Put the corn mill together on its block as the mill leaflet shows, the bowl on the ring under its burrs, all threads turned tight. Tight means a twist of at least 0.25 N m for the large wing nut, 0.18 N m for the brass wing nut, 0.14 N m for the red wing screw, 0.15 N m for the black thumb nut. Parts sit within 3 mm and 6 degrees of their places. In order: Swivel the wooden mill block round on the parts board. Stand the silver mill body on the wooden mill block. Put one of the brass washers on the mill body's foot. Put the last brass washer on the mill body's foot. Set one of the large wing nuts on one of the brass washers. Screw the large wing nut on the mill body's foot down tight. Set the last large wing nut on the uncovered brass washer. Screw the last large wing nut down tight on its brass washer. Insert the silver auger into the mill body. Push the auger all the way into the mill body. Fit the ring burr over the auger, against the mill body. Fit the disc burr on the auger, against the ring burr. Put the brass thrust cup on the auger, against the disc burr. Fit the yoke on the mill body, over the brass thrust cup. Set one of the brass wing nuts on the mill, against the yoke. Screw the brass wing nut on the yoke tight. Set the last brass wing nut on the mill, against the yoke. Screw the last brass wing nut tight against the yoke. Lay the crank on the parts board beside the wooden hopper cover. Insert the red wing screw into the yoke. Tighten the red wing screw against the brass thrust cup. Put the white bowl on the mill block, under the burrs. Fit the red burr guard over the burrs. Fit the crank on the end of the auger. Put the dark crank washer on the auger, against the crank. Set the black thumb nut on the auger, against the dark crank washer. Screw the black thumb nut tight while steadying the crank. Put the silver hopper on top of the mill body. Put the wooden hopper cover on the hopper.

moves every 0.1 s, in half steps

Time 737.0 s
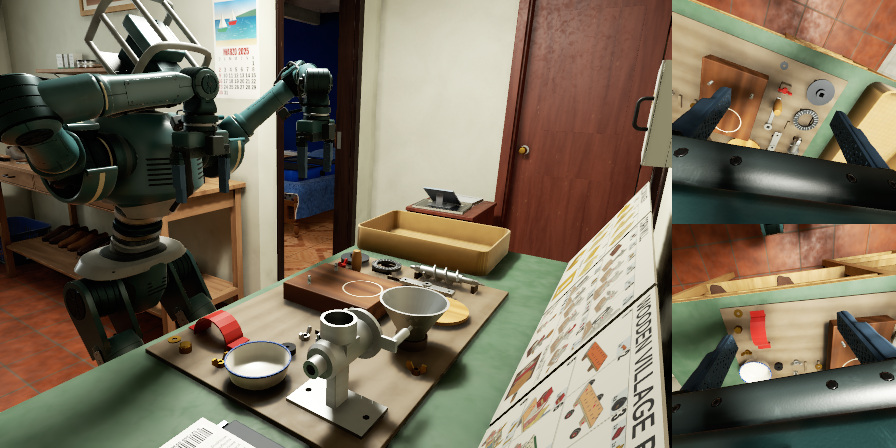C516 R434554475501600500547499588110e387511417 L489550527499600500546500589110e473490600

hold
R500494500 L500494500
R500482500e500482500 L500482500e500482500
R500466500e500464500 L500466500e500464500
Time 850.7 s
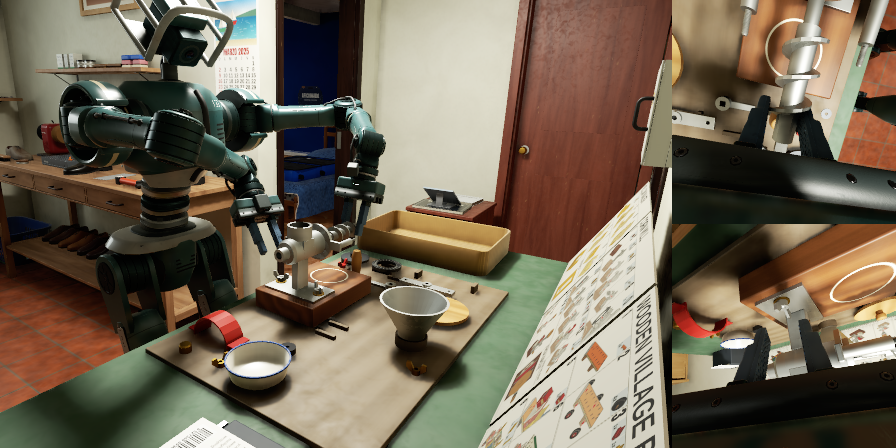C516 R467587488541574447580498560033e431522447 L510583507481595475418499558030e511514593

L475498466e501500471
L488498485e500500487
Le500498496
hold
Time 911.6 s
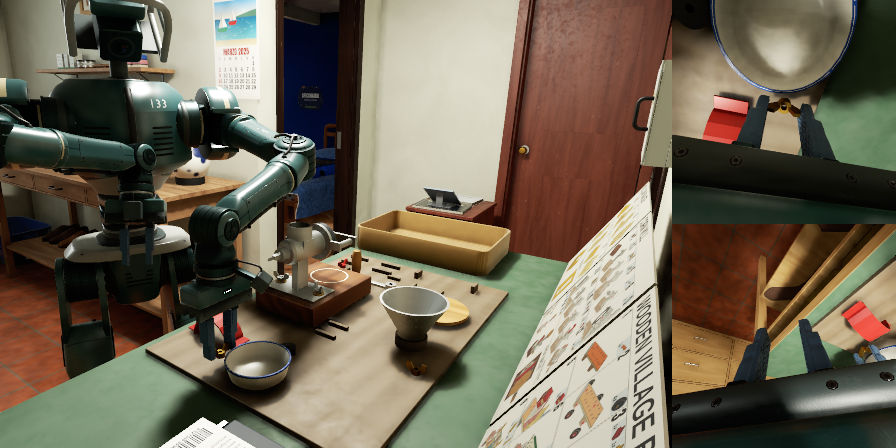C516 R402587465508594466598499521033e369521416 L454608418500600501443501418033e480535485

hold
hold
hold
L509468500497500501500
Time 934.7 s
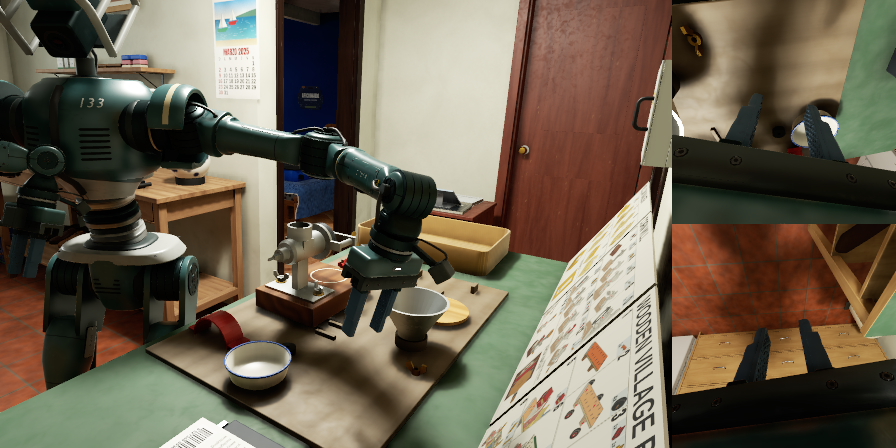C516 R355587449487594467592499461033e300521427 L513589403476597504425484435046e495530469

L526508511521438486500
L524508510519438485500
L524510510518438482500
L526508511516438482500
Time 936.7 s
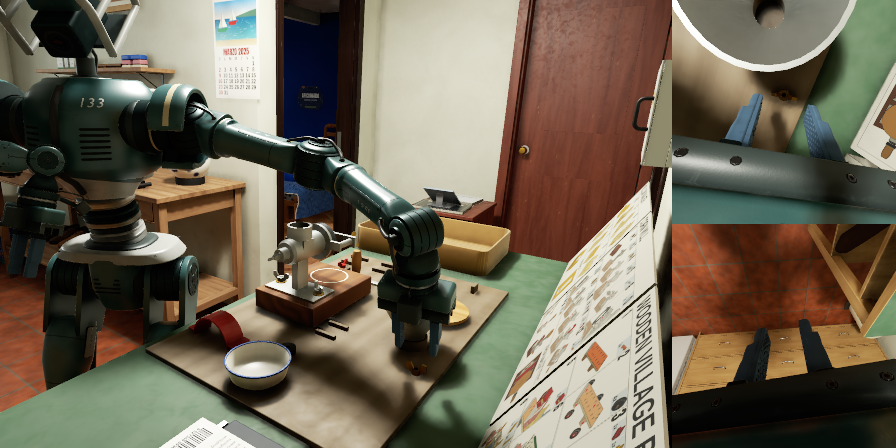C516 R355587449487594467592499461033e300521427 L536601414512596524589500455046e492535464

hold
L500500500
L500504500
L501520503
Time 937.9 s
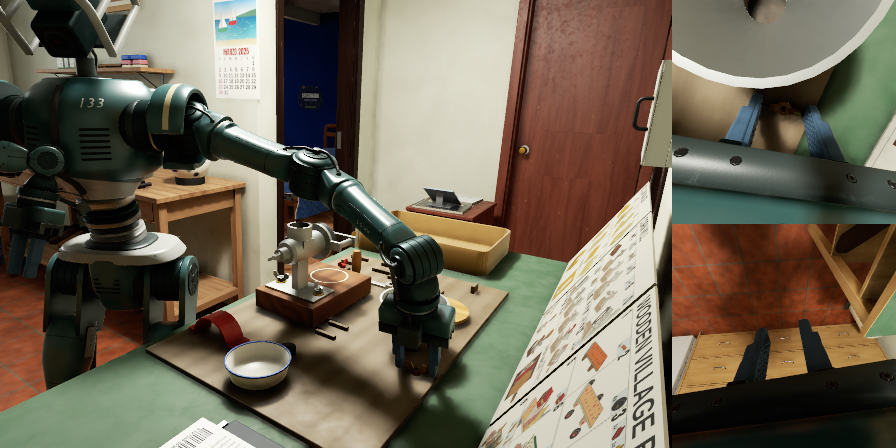C516 R355587449487594467592499461033e300521427 L537612416512596524590500455046e490539462

L500498500500500500494
hold
L500500500500500500494
L500500500500500500494
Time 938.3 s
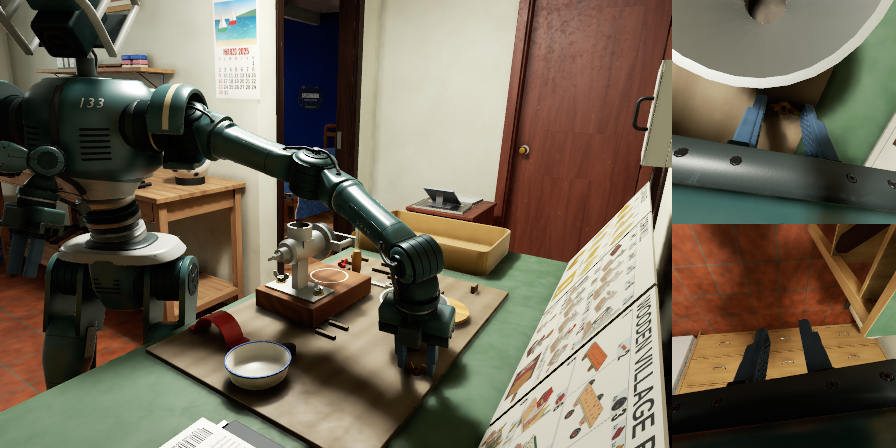C516 R355587449487594467592499461033e300521427 L537612416512596524590500455038e490539462

L500500500500500500494
L500500500500500500494
hold
L500500500500500500494
L500498500
L500488500
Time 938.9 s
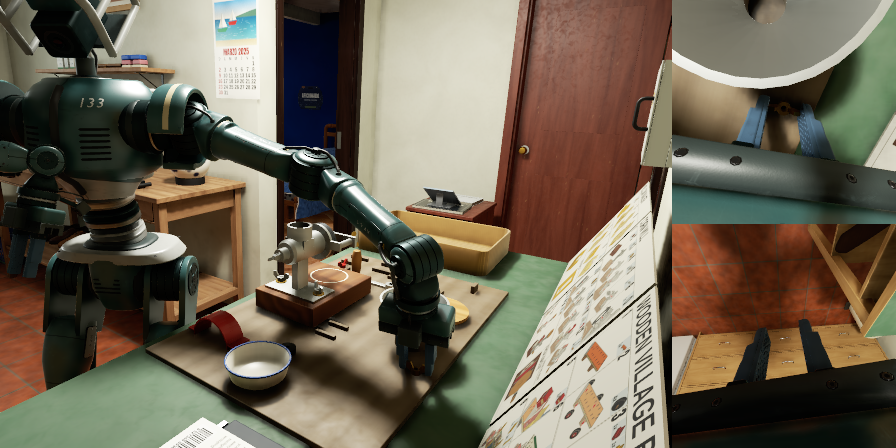C516 R355587449487594467592499461033e300521427 L537612416512596524590500455033e490539462

L500476500
L500470500
L500470500
L500482500
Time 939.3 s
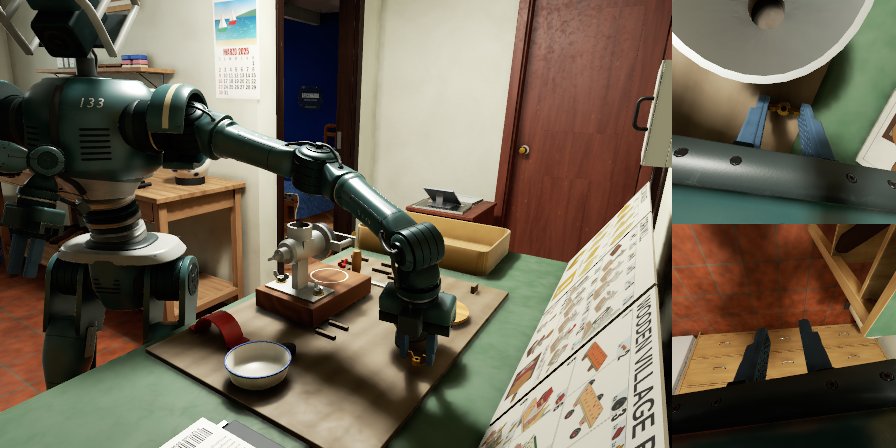C516 R355587449487594467592499461033e300521427 L537607415512596524590500455033e492536464

hold
L500500500
L500500500
L500492500
L500456500
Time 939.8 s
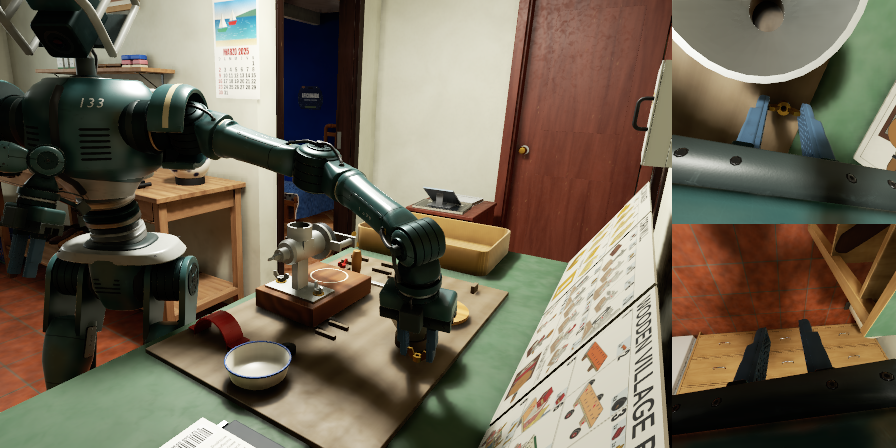C516 R355587449487594467592499461033e300521427 L537605416512596524590500455033e492536464

L500416500
L500394500
L500400500
L500436500
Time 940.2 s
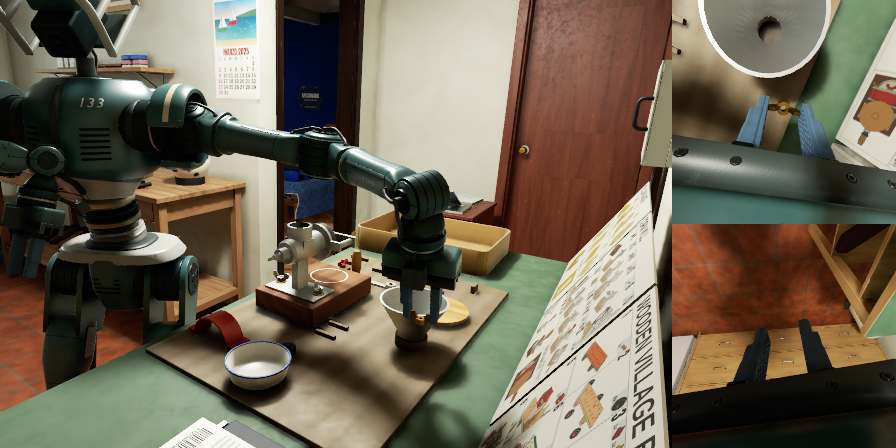C516 R355587449487594467592499461033e300521427 L537586415512596524590500456033e494529468

L500476500
hold
L500502500
hold
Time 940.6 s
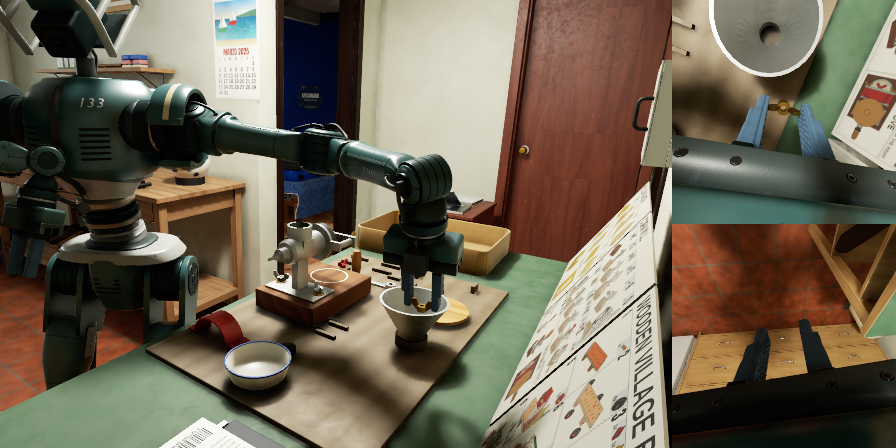C516 R355587449487594467592499461033e300521427 L537583415512596524590500456033e494529467

hold
hold
L499502502
hold
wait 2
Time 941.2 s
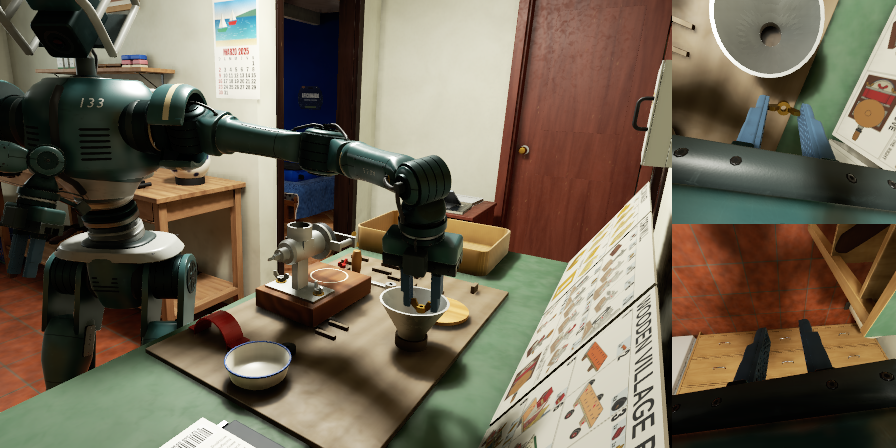C516 R355587449487594467592499461033e300521427 L537584416512596524590500456033e495529468

B499501505
B496503518
B493505536
B490507553
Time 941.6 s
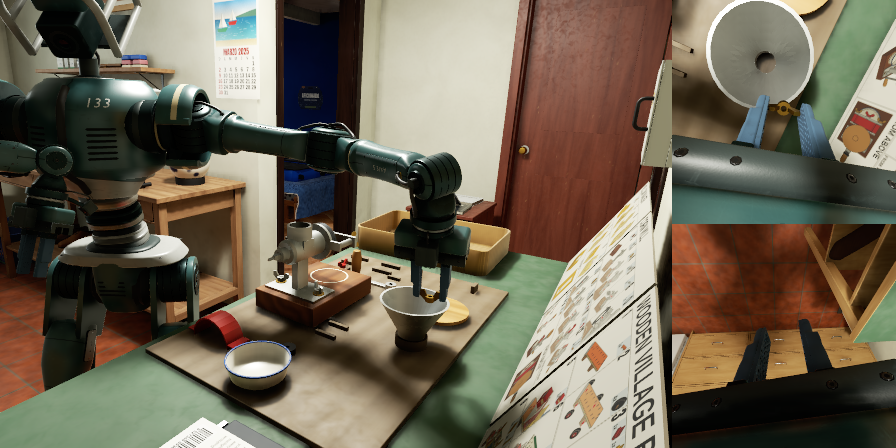C516 R361587450489594467594499467033e305521425 L545583429510596525592500462033e498529475

B488509562
B487509565
B488508559
B490507548
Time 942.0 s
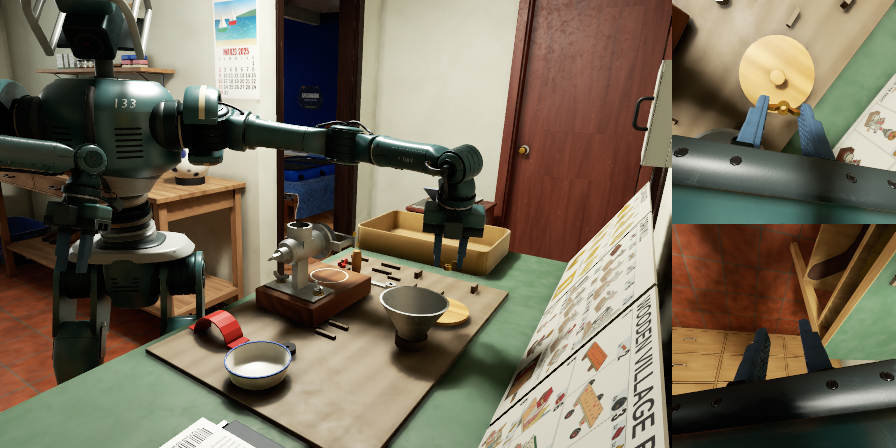C516 R375587454495594465598499483033e326521420 L559584464506596526597501477033e506529505

B494505530
B497502514
B498502514
B496506529
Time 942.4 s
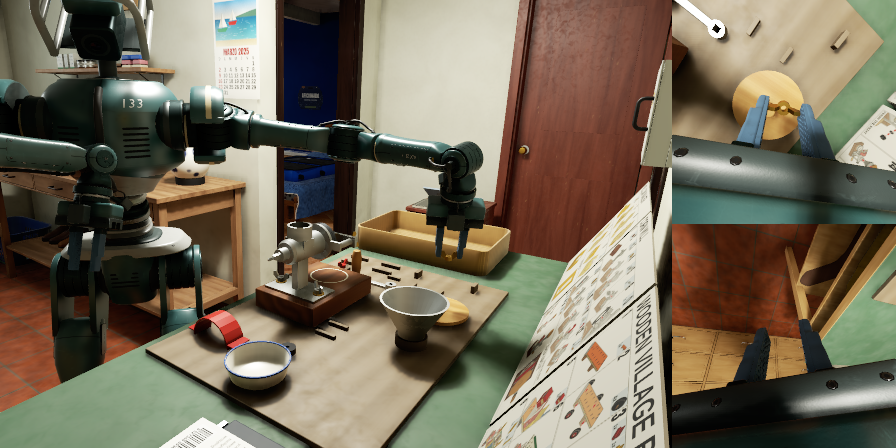C516 R380588457498594465600499490033e333521420 L564583480504596527599500484033e508529516

B493510548
B490512560
B489513565
B490512561
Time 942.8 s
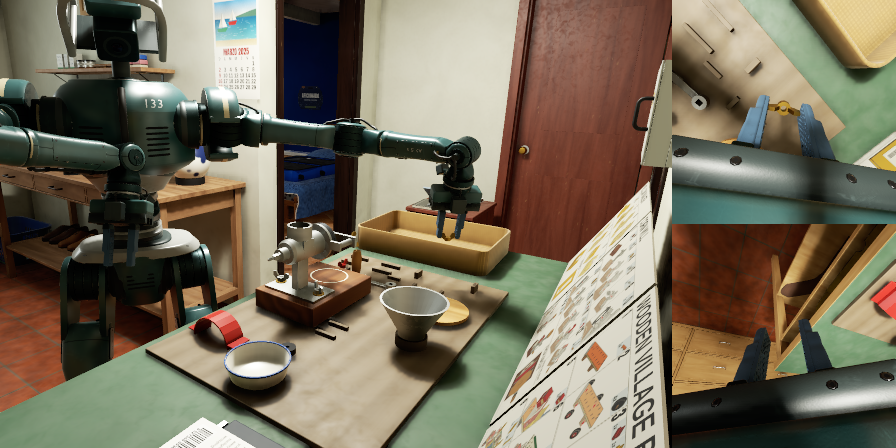C516 R395587464503594465600499507033e353521419 L572583519499596527600500502033e510529542

B492510550
B494506533
B497503516
B499503513
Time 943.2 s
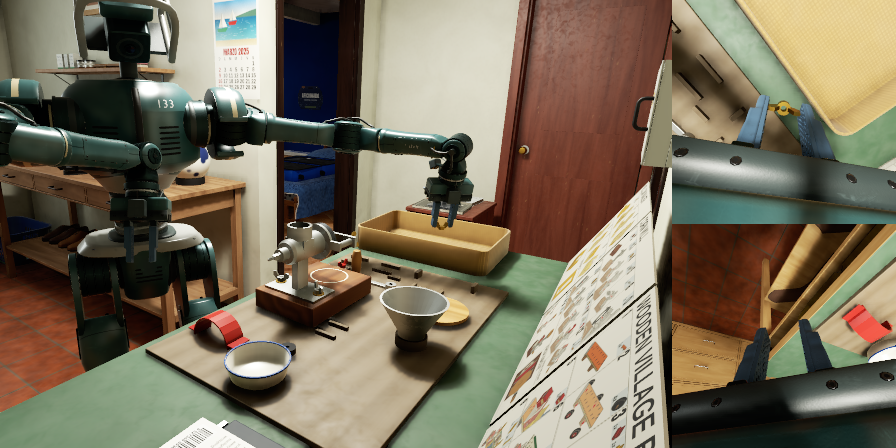C516 R402587469506594465599499516033e367521421 L574584538497596526599501510033e510529560

B498506526
B496510546
B494513560
B494515565
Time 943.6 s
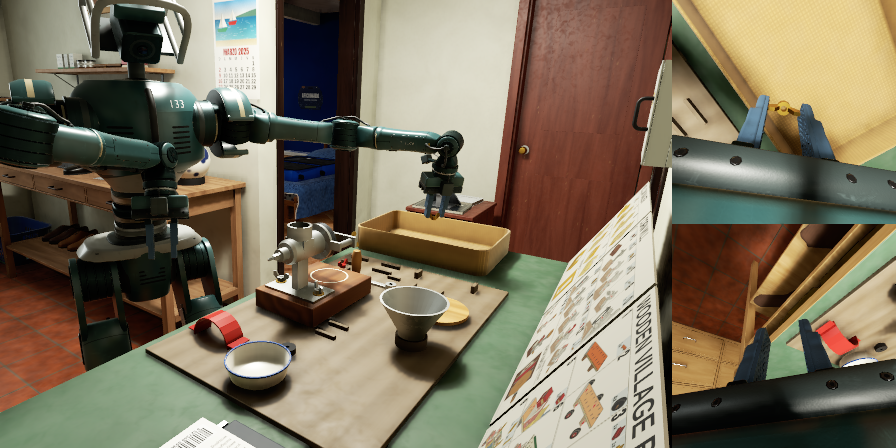C516 R413587477511594467596499529033e381521424 L573584569493596526597500524033e508529577

B494515563
B495512553
B496508537
B498504519
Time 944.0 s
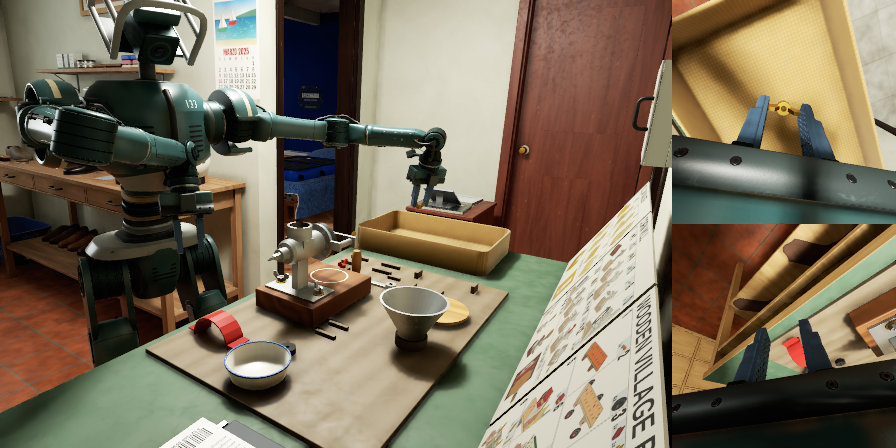C516 R423587486515594468591499542033e401521430 L569584599490596524593501537033e502529602

hold
hold
hold
hold
hold
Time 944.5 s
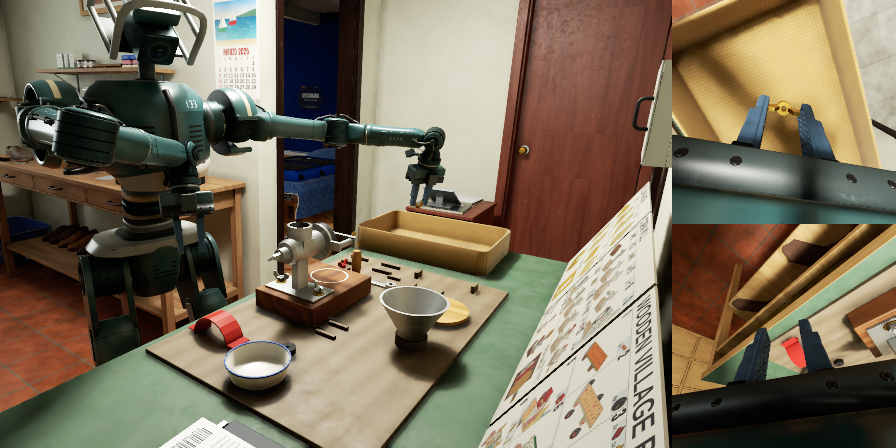C516 R423587486516594469591499542033e402521430 L569584599490596525593500537033e502529603

hold
L469502464481516510500
L440502426460532520500
L422500407449540523500
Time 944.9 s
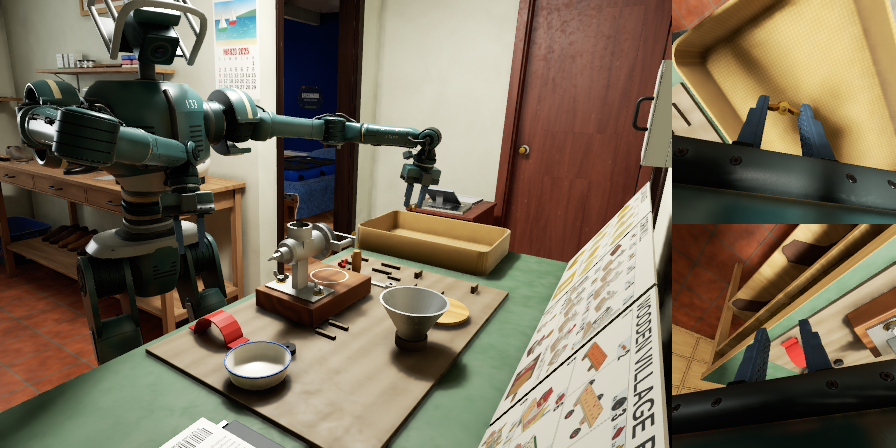C516 R423587486516594469591499542033e402521430 L561584590484598510597514522033e500528607

L422500407448538522500
L422500407447538520500
L423498406445538514500
L423496406443538511500
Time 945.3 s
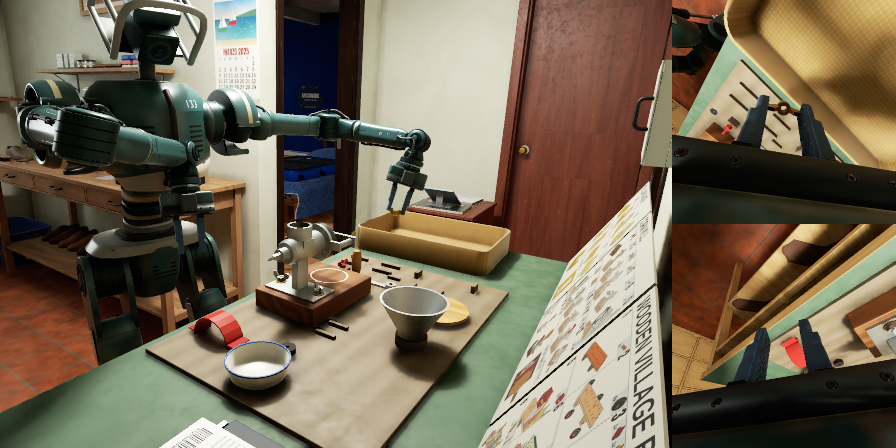C516 R423587486516594469591499542033e402521430 L545584571471594480595527487033e495525614

L424496408440536507500
L424496408440534503500
L424496408439532500500
L425494407437530496500
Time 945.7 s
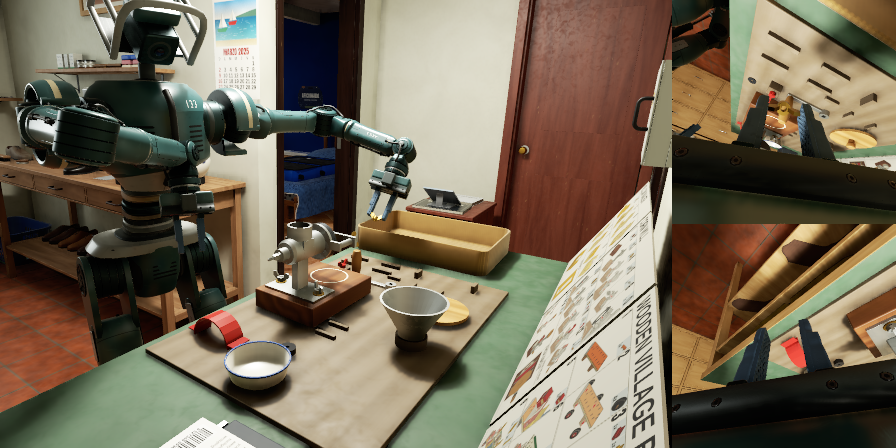C516 R423587486516594469591499542033e402521430 L529583552461578452588517455033e491522619

L427492410437528494500
L426492409436524489500
L426492412437522487500
L428492413436518485500
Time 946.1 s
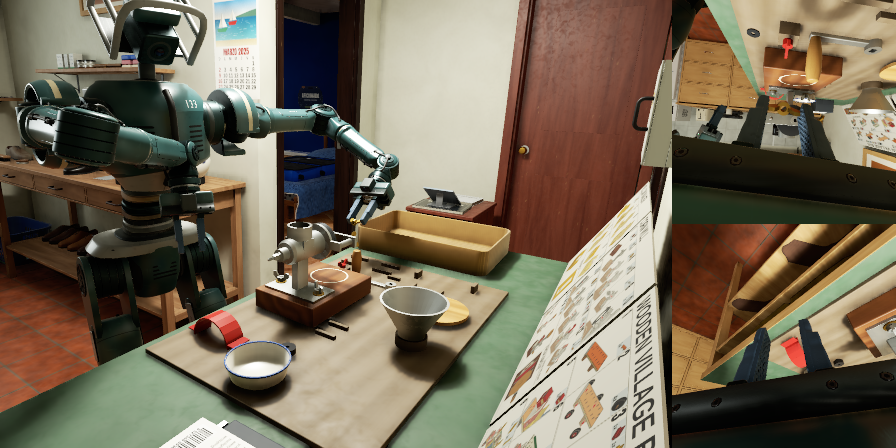C516 R423587486516594469591499542033e402521430 L514582534455554429578486439033e490520620

L428490413437514483500
L430490414438510481500
L431492416442508481500
L439496423461504489500
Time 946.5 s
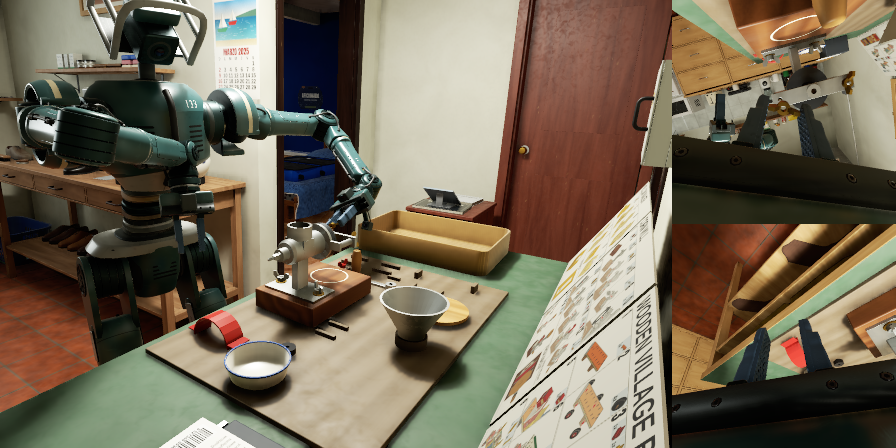C516 R423587486516594469591499542033e402521430 L501580518454530416571455446033e492525618

L448498435479502493500
L470498462
L489498487
hold
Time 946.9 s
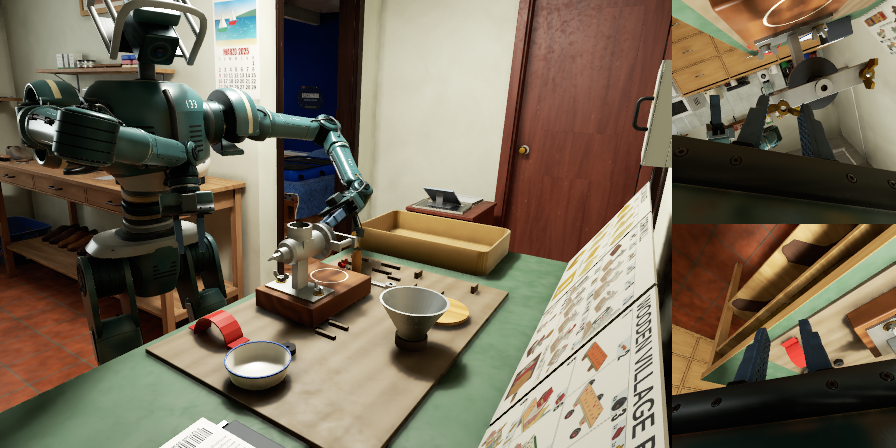C516 R423587486516594469591499542033e402521430 L494580509454523414569448450033e494529615

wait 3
L501500498
hold
L501498498
hold
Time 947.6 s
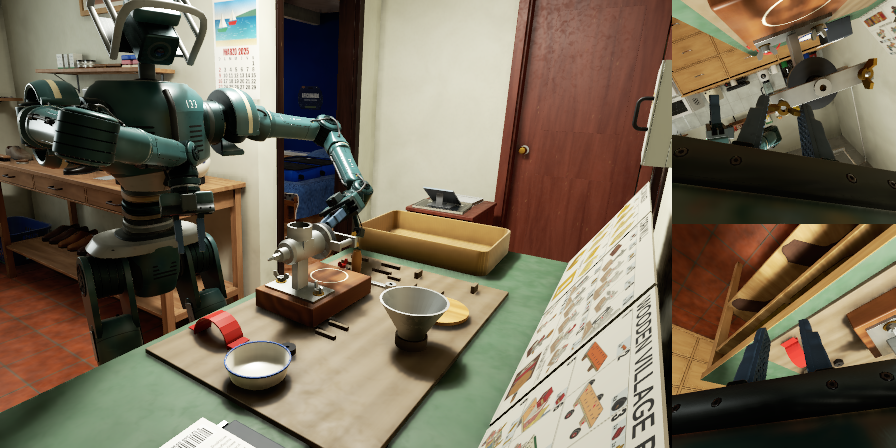C516 R423587486516594469591499542033e402521430 L494580509454523414569448449033e494529615

hold
hold
L494502495
L490502488500502500500
L490502486
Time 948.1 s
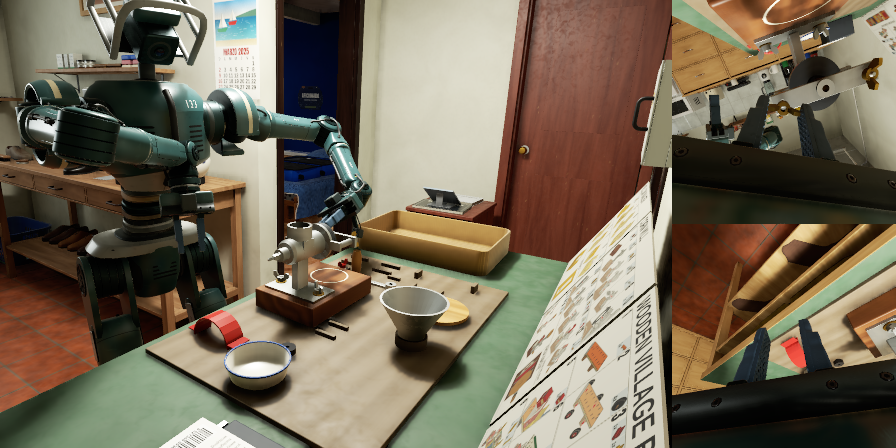C516 R423587486516594469591499542033e402521430 L493580508454523414569448449033e494529615

L493500487
L495500493
hold
hold
hold
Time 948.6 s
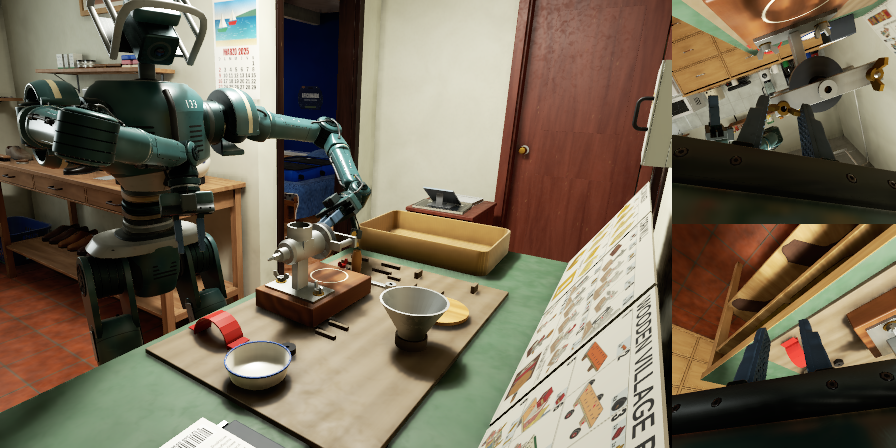C516 R423587486516594469591499542033e402521430 L492580506453523415569448449033e494530614

L497500496
L497500494497500496500
L497500494483500477500
L502500496467500456500
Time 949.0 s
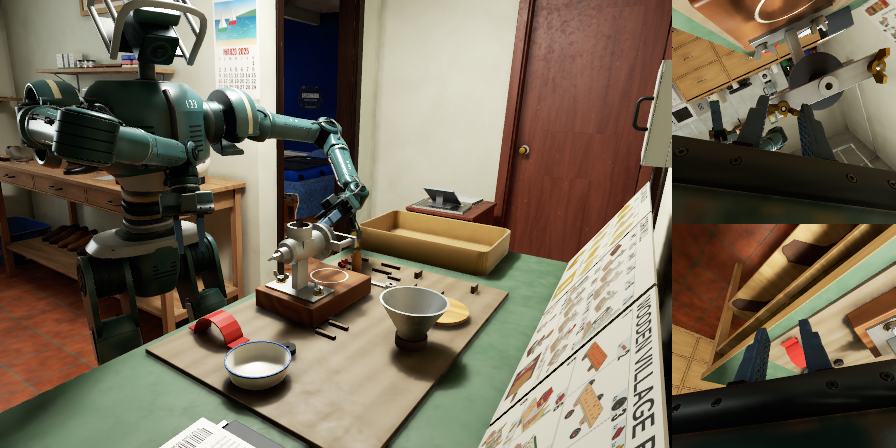C516 R423587486516594469591499542033e402521430 L491580506455522413565442451033e494531614

L503500499460500443500
L503500499456498441500e500500500
L503500499456498441500
L503498499459500445500
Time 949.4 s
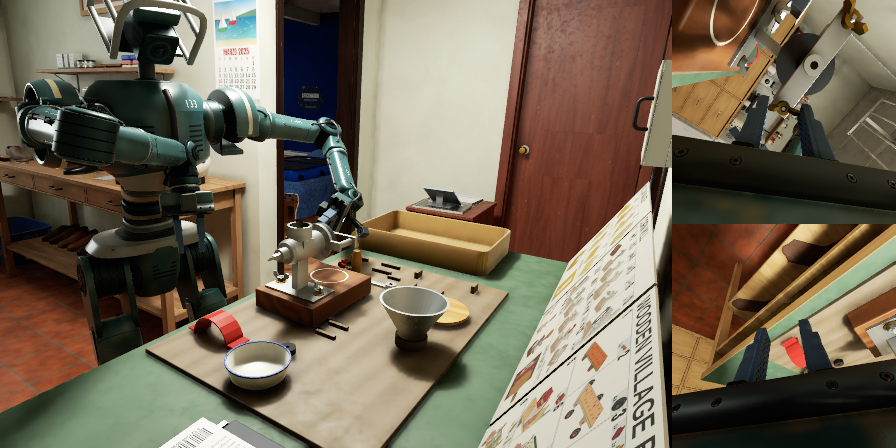C516 R423587486516594469591499542033e402521430 L491580506462510408530407478033e494531614

L503500499476500465500
L503500499490498486500
hold
hold
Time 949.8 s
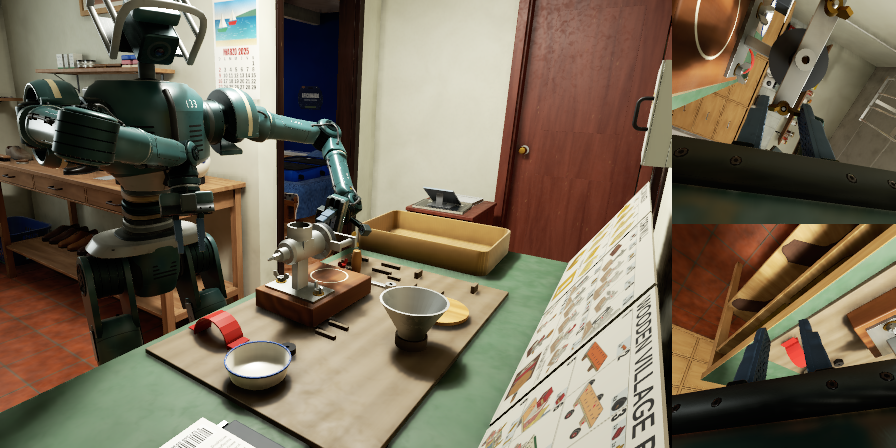C516 R423587486516594469591499542033e402521430 L491580506463506407519403486033e494532614

L503500499500500500513
hold
hold
hold
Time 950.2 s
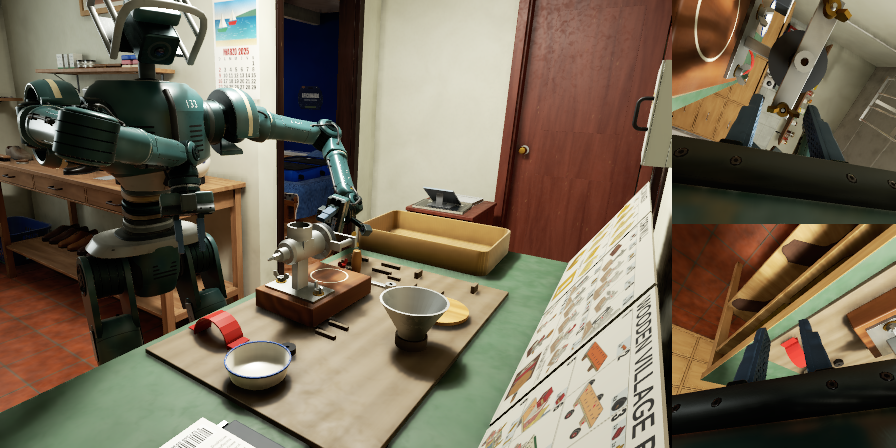C516 R423587486516594469591499542033e402521430 L492580505463506407519403486046e494532614

L500500500500502500500
L504500497498512504500
L509502496495524504500
L513502493494530503500
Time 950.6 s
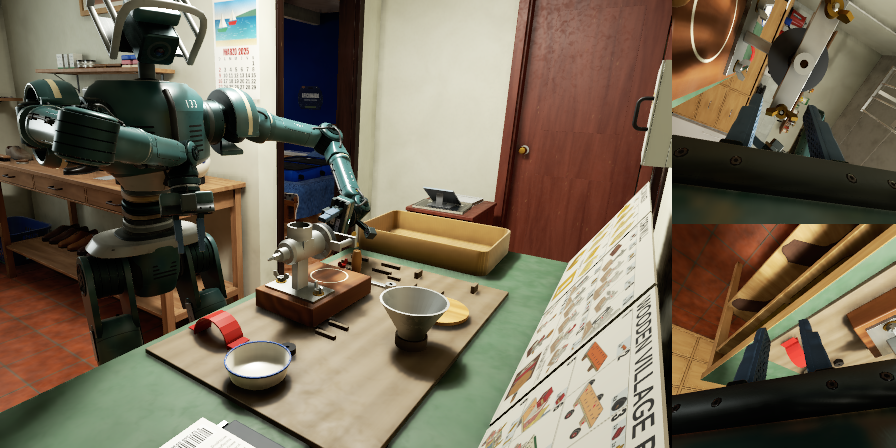C516 R423587486516594469591499542033e402521430 L493580505453504412519403486046e495535612

L512502495495532504500
L502496501496522503500
L492490507499512502500
L486482510
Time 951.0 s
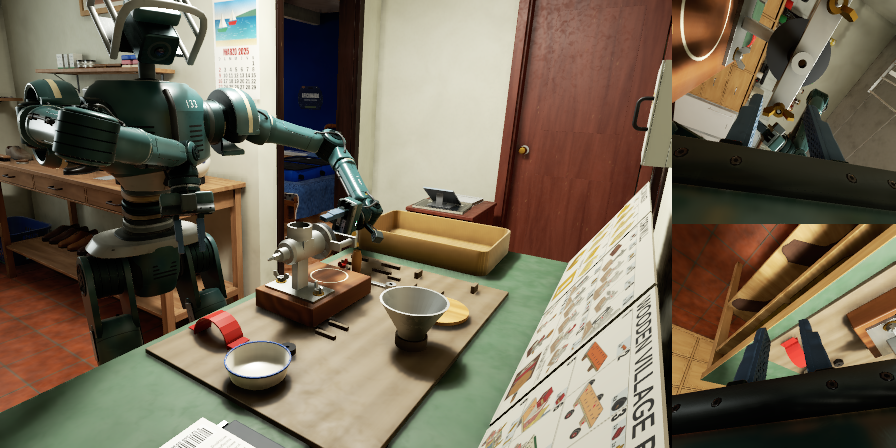C516 R423587486516594469591499542033e402521430 L493579505441501419519403485046e498539607

L483478511500502500500
L482476513
L485474512
L500492500495500497500
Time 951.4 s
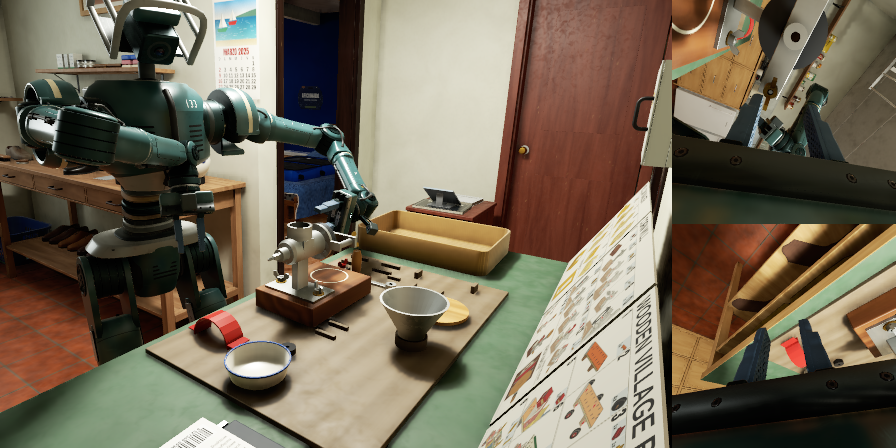C516 R423587486516594469591499542033e402521430 L490575508441501420519403485046e496535610

L514514490494500495500
L526516480495500493500
L530504477495500493500
L526490480495500493500
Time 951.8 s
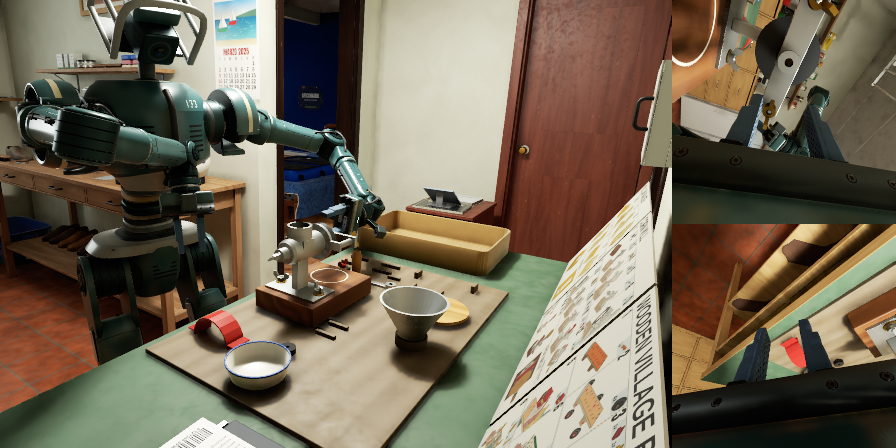C516 R423587486516594469591499542033e402521430 L494577504440500420514402489046e498539606

L521478486495500493500
L508470493495500493500
L496468503495500493500
L483470511495498493500
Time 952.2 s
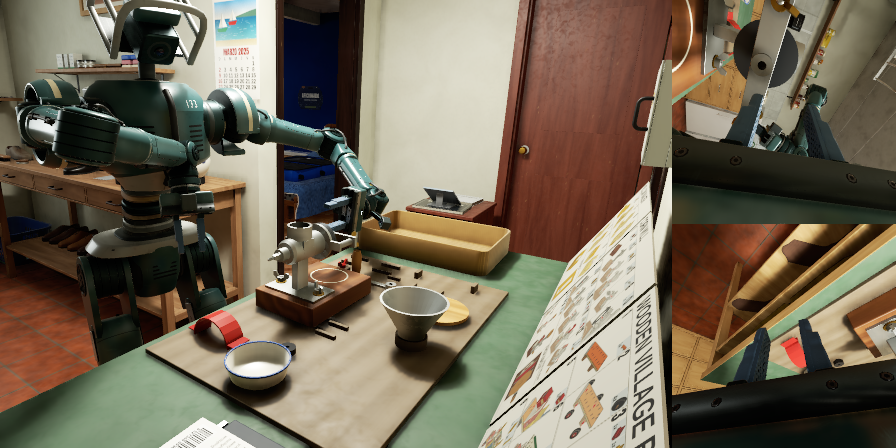C516 R423587486516594469591499542033e402521430 L496571503440500420509401493046e498538606

L472476519495498493500
L464488526495500493500
L463500528493502492500
L467516524495502493500
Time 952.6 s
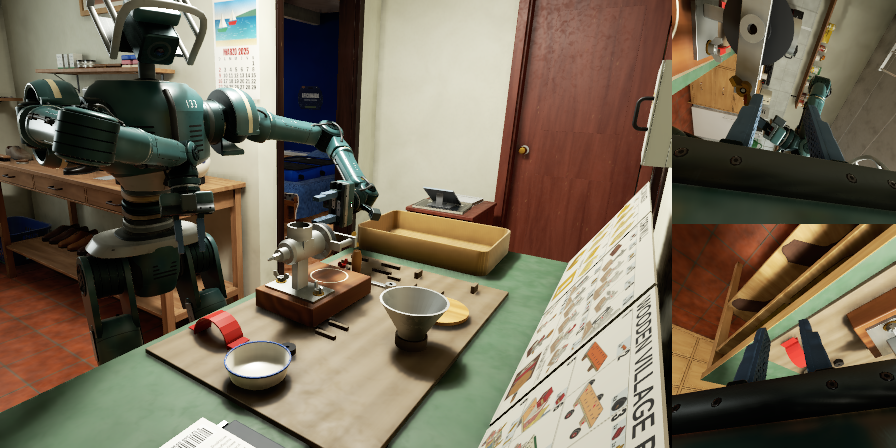C516 R423587486516594469591499542033e402521430 L490568507441501419503400497046e496533612

L477528517495502493500
L490534506495500493500
L501534498495500493500
L515530488495500493500
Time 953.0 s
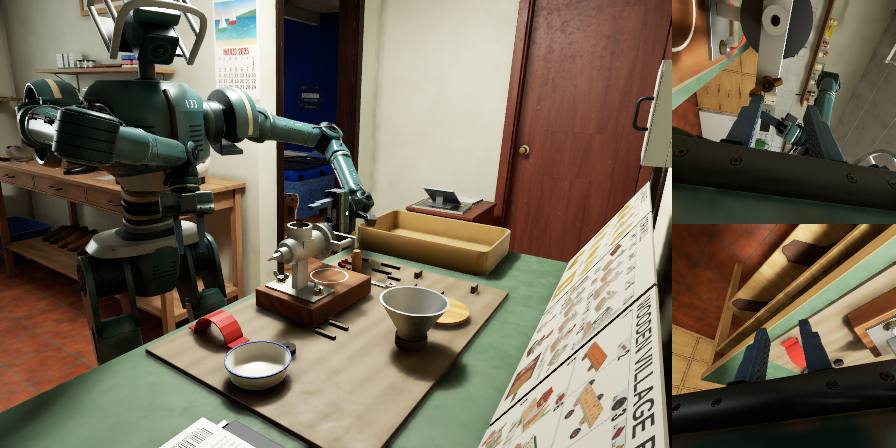C516 R423587486516594469591499542033e402521430 L487575509441500419498400502045e495535612

L526522480495500493500
L534506475495500493500
L534492475495500493500
L529478479496500491500
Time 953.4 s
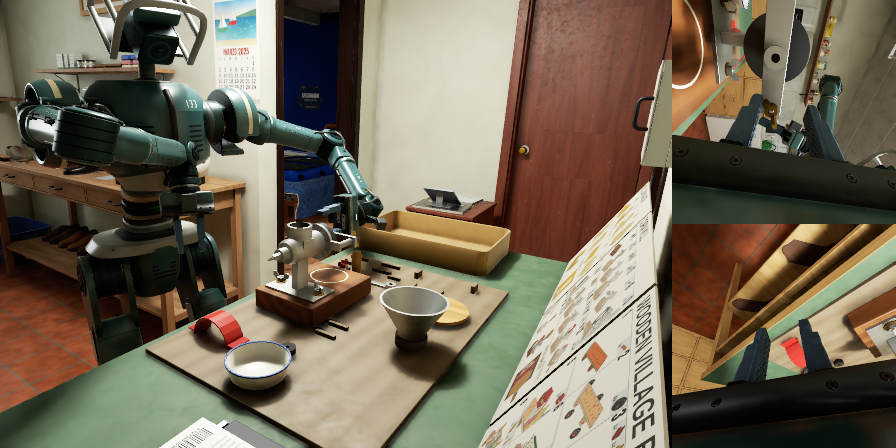C516 R423587486516594469591499542033e402521430 L493576505440500420493400505046e497539607

L517470489496500491500
L503466499495498493500
L490466506495498493500
L476474515493500492500
